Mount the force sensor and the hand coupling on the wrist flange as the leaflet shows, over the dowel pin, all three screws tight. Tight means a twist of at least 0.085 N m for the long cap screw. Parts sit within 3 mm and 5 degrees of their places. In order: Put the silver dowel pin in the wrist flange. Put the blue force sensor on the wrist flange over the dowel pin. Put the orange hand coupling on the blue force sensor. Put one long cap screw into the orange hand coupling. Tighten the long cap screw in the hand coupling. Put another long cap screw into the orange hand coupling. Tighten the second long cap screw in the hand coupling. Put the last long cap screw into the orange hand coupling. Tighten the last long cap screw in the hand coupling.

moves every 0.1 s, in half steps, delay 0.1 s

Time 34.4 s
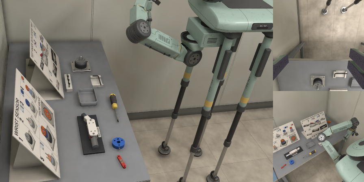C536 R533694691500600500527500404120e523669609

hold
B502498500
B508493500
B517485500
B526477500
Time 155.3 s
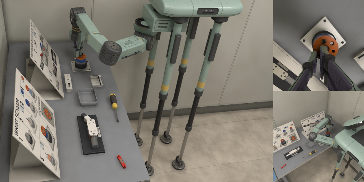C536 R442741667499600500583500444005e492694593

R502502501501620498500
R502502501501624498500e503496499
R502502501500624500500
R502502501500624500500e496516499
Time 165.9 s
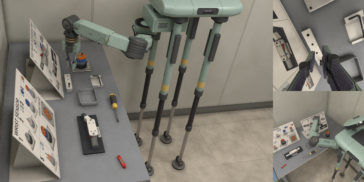C536 R440736624500600500600500493016e522679586

R496512437500394500500e516518491
R496528439500406500500e513530488
R497544448500422500500
R499548468497452501500
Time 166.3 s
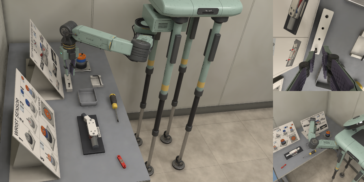C536 R439740611500600501580499560016e525681585

R500542487497482501500
R501524498
R500510500
hold
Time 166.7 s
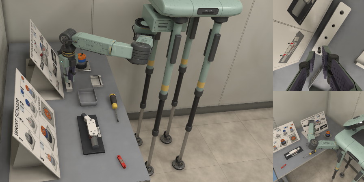C536 R439747608500600500571500571016e526684584

hold
R499512502
R499522502
R499528502
R499524502
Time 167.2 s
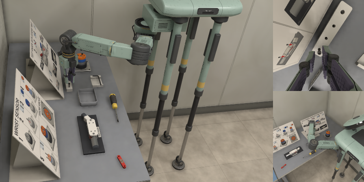C536 R439749608500600500571500570016e526685584

R499514502
hold
R500500500
hold
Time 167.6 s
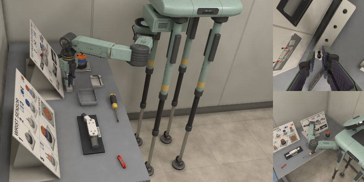C536 R439752609500600500571500570016e526686583

R500500500500500500484
R500500500
hold
hold
hold
